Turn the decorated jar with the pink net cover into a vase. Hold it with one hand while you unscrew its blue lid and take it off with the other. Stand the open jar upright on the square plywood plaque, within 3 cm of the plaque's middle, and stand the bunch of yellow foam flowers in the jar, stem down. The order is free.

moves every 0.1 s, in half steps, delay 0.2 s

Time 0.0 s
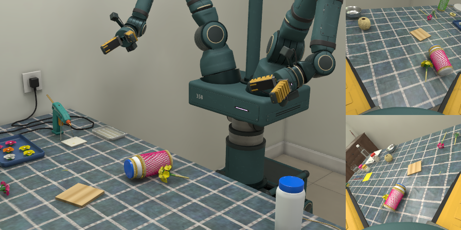C519 R451577673473519406414539533087e502498748 L562590564411534470469503595087e619502620

hold
R498502496502498500500 L492502502502498496500
R496506490506496502500 L482508508504498488500
R492512484512492502500 L468512513506496478500
R490516478518488502500 L456518517509492470500
R488518474522484504500 L448520519509490466500
R488520472522484504500 L448522521511490464500
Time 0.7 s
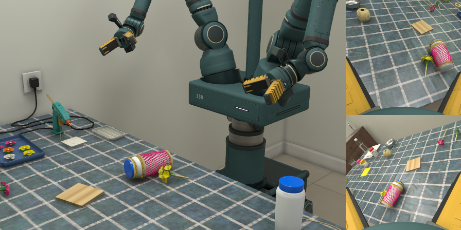C519 R450579671477525406412536531087e501498747 L557592566416544469467503594087e618500622

R489522468524484504500 L446522521511490464500
R487522466526486504500 L446522521511490462500
R487520470526488504500 L450520519511492464500
R488518472522490504500 L454518519511492468500
R490518474522492504500 L458518519509492470500e452500489
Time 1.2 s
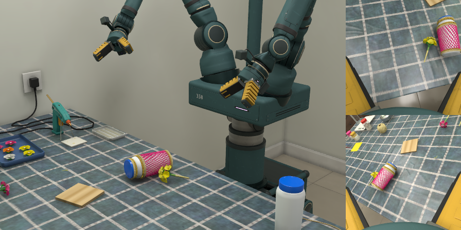C519 R447584663488544411407526525087e496500743 L543598571438571468460506592087e614498624

R488520472524492506500 L452520519509492468500e434500491
R487522470526492506496 L442524521509490466500
R485522468528494508500 L432528527511490464500
R487522468530496509495 L425530529509490462500
R487522468528498508500 L415532533507488464500
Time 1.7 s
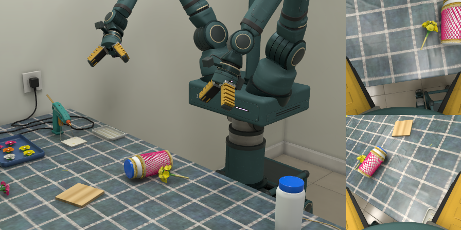C519 R444590655492562422404516522087e492502737 L529604577463588471455511589087e600499621

R487522468528500510500 L407536536503488466500
R487522470528502510500 L401538538500490472500
R489520470528504510495 L403538538496492478500
R489518470528506510500 L405536536494492484500
R488518472528506512500 L401538538492492488500
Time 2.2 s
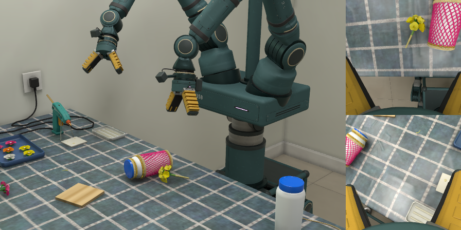C519 R440596647487579440403502524080e491502724 L505613586494596473452521585087e571508616

R486520472528506512500 L401542536490494490500
R488520474526508512496 L409546532490494490500
R490516476522508512500 L428558521492492488500
R492514480520506510500 L450570505494492484500e422578517
R492510486516504508500 L476566494498494486500e446566507
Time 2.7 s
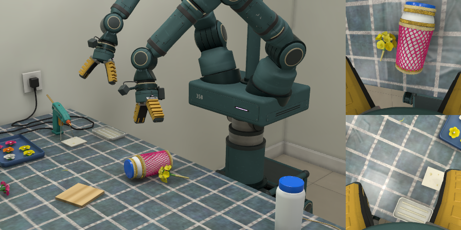C519 R437601639474589462405485528075e498503702 L480624595508594466449533580087e544523620

R496506490510502506500 L494548490500496490500
R498504496506502502500 L504526490500498494500
R500502498
R500500500500500500500
R500500500
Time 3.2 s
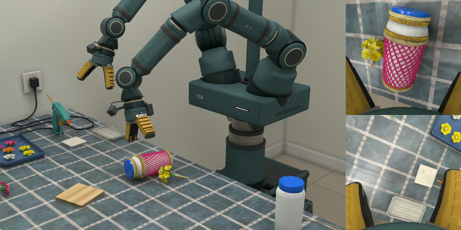C519 R435602636469591472407477528075e505506689 L476637594519592465449539577087e531538622

L500500498
L502516494
L506534488
L512552480
L514564474
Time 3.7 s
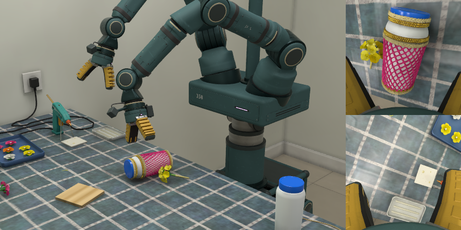C519 R435602636469591472407477528075e505506688 L476639593519592465450539577087e531538621

L514564476500500502500
L512554480
L510540484
L506530490
L502516494
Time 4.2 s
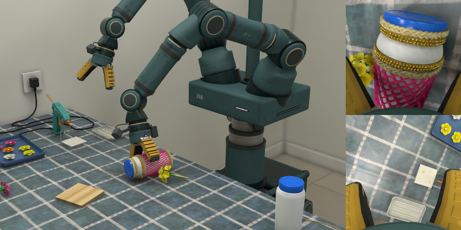C519 R435602636469591472407477528075e505506688 L480654587518592465449539577087e528547617

hold
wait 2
L500500500500500500460
L500500500500500500460
L500500500500500500460
hold
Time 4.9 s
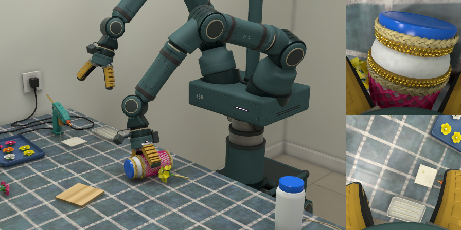C519 R435602636469591472407477528075e505506688 L480657586518592465449539577087e528550616

L500500500500500500460
L500500500500500500490
L500490500500502500490
L498470502500502502490
L494444504498504508490
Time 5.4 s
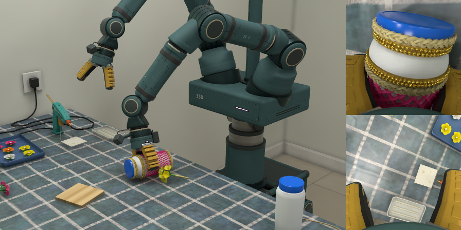C519 R435602636469591472407477528075e505506688 L481657586518592465449539577066e528550616

L492424506496506516500e526430514
L490428506496508524500e530426519
L484450508495512530500
L484478508495514532500
L484488510493514534500
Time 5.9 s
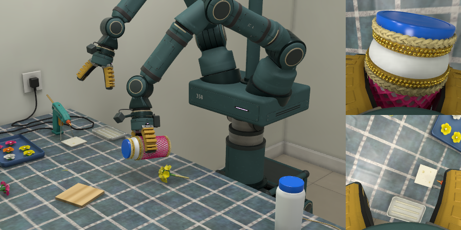C519 R436602636469591472407477528075e505506688 L478642587503592462449534579066e533537619

L486490510493512532500
L490492510496510526500
L492496506498508520500
L490496502496506516500e481496546
L492496504498506514500e485498536
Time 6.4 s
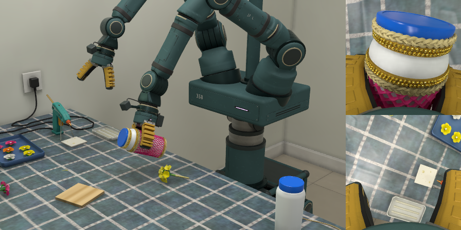C519 R436602636469591472407477528075e505506688 L475639590474587459450524583066e533528629

L500504508500506514500e514496476
L496500508498508518500e546498413
R502500496 L488492502496510526500e560506389
R508500488502502498500 L482488504495512532500e556516399
R514502482504504494500 L480492510493514536500
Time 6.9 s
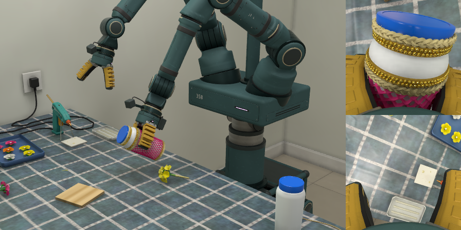C519 R435602636469591472407477528075e505506688 L473639591459582459452519586066e535527627

R523502470506504492500 L482494510493516536500
R529504460508506490500 L484498510493516536500
R537504449510508486500 L484500510495516536500
R539506445512508484500 L484502510495516536500
R541506441512508484500 L484506510493514536500
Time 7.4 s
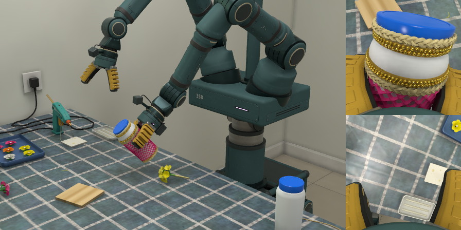C519 R441603629474594478407482531075e509508682 L469637593432562462459510591066e547535605

R543506441512510484500 L484508512493514536500
R543510443512510482500 L484508512493516536500
R541514443512508482500 L484506510493516536500
R539520445510508484500 L484508510493514536500
R537524449510508486500 L486508510495514534500e502566480
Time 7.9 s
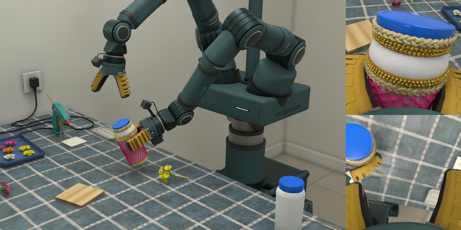C519 R452605613488599490408492538075e515517668 L464639596411535470469503595066e552551592

R533524457508508488500 L488508510495514532500e500560486
R525524464506506490500 L488506510495514530500
R516518474504504492500 L490506508496510524500
R512514482504502494500 L494504506496506516500
R508506490 L498502502498504508500
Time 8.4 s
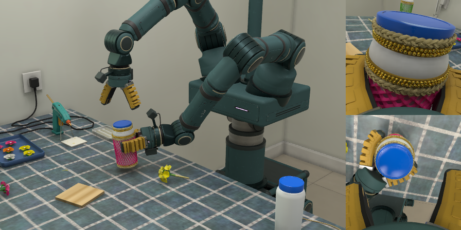C519 R461611601498600499410499543075e516528658 L461641599402506481481500598066e553568587

hold
hold
hold
R498506500500506500500 L498506502
R498514500500514500500 L498512502
R498522500500522500500 L498514500
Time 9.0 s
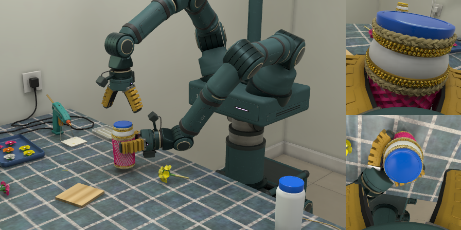C519 R462612600500600500410500544075e515531656 L460641599401500483483500599066e553572586

R500526502500528500500 L498512500
R500528502498532500500e516520482 L498508500
R500530500498532500500e524528476
R500530498500532500500e528536472
R498532500500530500500e535544469
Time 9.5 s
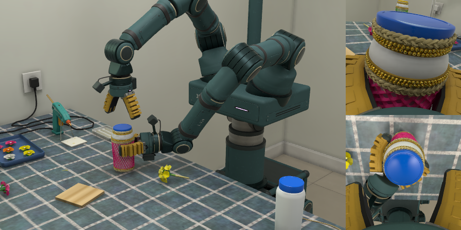C519 R462618600500600500421500561075e517534654 L460644599401500483483500599066e552575586

R498534500500522500500e533546471
R500538500500514502500e522542476
R500536500e512532484
R500528500e504522490
R500516500e502514494
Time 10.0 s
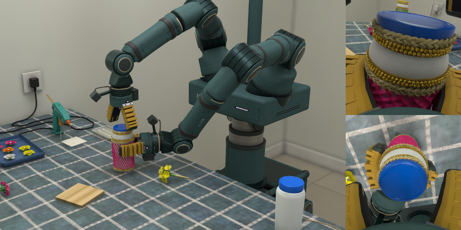C519 R462627600500600500437500578075e524545646 L460644599401500483483500599066e552575586

Re500504498
hold
hold
R500500500500500500460
R500500500500500500460
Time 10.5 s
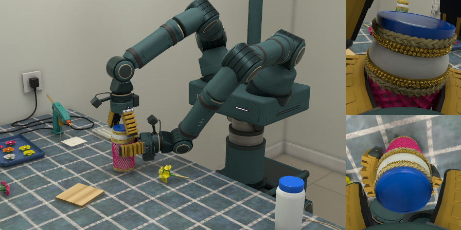C519 R462630600499600500438500578075e525548645 L460644599401500483483500599066e552575586

R500500500500500500460
hold
R500500500500500500460
R500500500500500500490
R500500500500500500490
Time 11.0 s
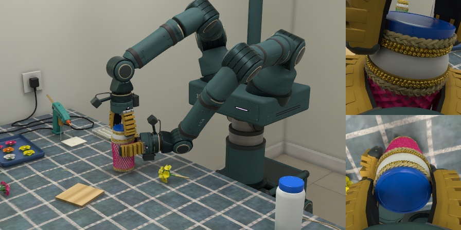C519 R462630600500600500438500578058e525548645 L460644599401500483483500599066e552575586

R500504498500500500490
R500510498
R500514500 L496500500
R500516500500498500500 L494500500
R500518498500484498500
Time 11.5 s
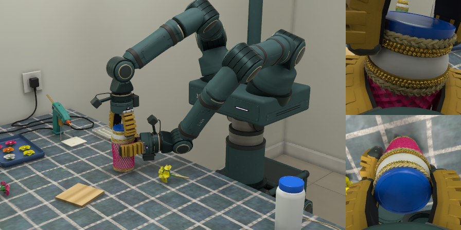C519 R462631600499600500438500578058e525548645 L460644599401500483483500599066e552575586

R500516498500468498500
R500516500500456500500
R502514500502454500500
R502512502502456500500
R502512502502454498500e496500502
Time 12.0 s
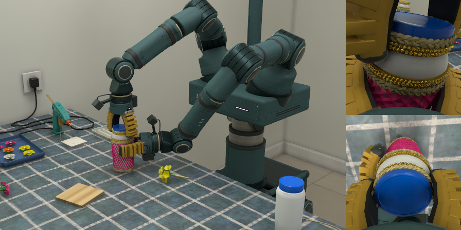C519 R461631599499600499423500564057e523547646 L459644599402500481481500598066e551575587

R504512502502452498500
R504512502502450500500
R504512502502444500500
R504512500502436500500
R504512500502430500500
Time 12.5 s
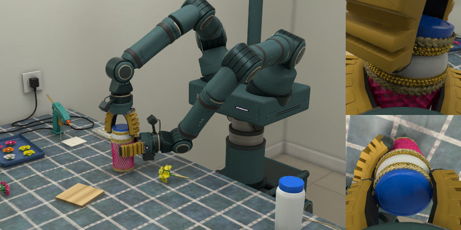C519 R461631600499600499404500529057e521546647 L460644599402500482482500598066e551575587

R502512500502434500500
R502512500500458500500
hold
R504512500502496500500
hold
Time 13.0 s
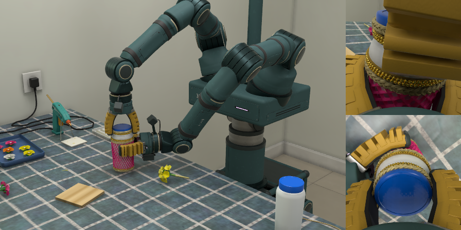C519 R461631600500600499402500481057e518543649 L459644599402500483483500598065e552575586

hold
R502510500502454500500
R502510500502408500500
R502508500500388500500e478488514 L496500500500500500500
R502506500500388500500 L498500500
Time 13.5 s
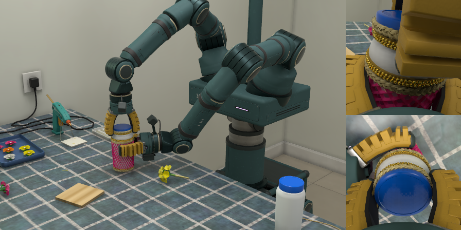C519 R461631600500600499408500460057e517542649 L460644599402500483483500598065e552575586

R504504500500388502500
R502504500500386502500
R502504500500386500500
R502504500500384500500
R502504500500386500500
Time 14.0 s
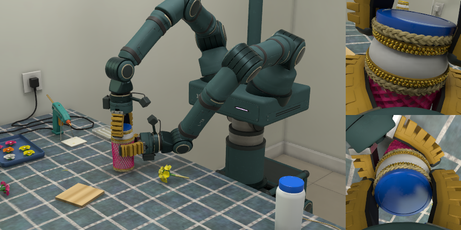C519 R461631600500600500485500401057e510538654 L460644599402500483483500598065e552575586

R502504500500386500500 L498500500
R502504500500386500500
R502504500500386500500
R502504500498388500500e474498516
R502504500498388500500
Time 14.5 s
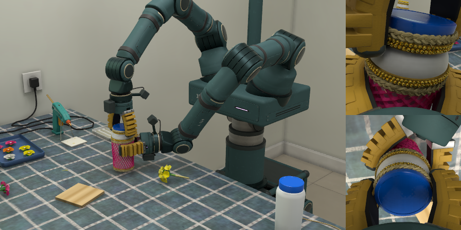C519 R461631600500600500577500436057e501536658 L460644599402500483483500598065e552575586

R502504500500384500500
R502504498500388500500
R500504500500388498500
R502504500498386498500
R502504500498388498500
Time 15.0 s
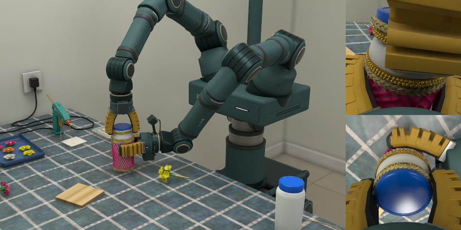C519 R461630600499600500595501531057e494536663 L460644599402500482482500598065e552575586

R502504500500384500500
R502504500500384500500
R502504500500388498500
R502504500500386498500
R502504500500386498500
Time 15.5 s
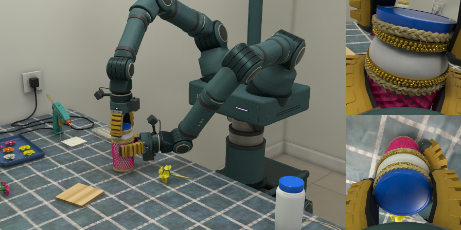C519 R461630600499600500523500597057e486538668 L460644599402500482482500598065e552575586

R502504500500388500500e478512512
R502504500500388500500
R502504500500388500500
R502502500500396498500
R500496500500430500500
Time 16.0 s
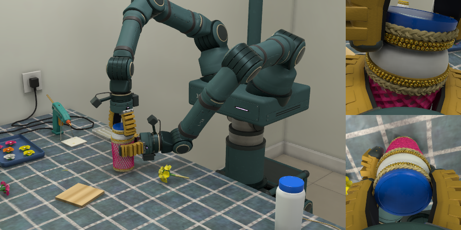C519 R461630600499600500429500571057e480541672 L460644599402500482482500598065e552575586

R502490500
hold
hold
hold
R500482500
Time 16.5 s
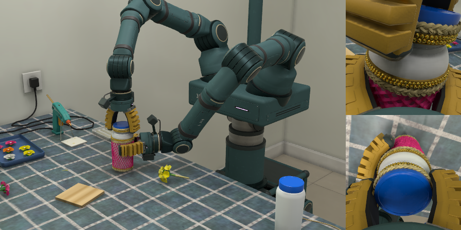C519 R462629600499600499407500537057e477542674 L459644599402500483483500598065e552575586

R498466500
R496454502
R486456508500502498500
R462468523500508498500
R435488541502516500500
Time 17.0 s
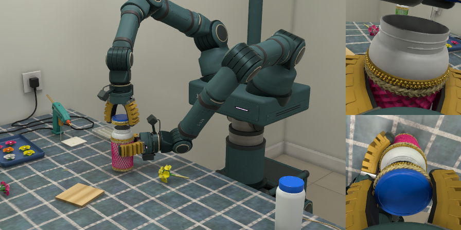C519 R461622600500600499407500538057e477539676 L459644599402500483483500598065e552575586

R419508553502522500500
R417524553500524500500 L498498498
R429552545500526500500 L496482494
R445576535500526500500 L490460484500498500500
R457592529500524500500 L481446464500492500500
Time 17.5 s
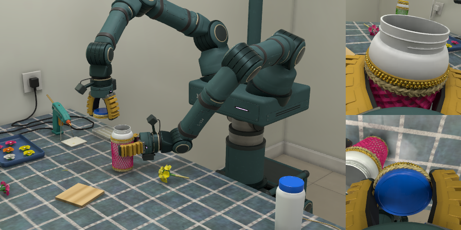C519 R443622611500600500415500553057e472539683 L459643599402501483483500598065e552575586

R464592523500522500500 L469446447500486500500e498464506
R472592518500518500500 L459464427500482500500e488482510
R480582512500514500500 L451486413500478500500
R490566508500508502500 L448498405500474500500
R496544502500504502500 L450500407500474500500
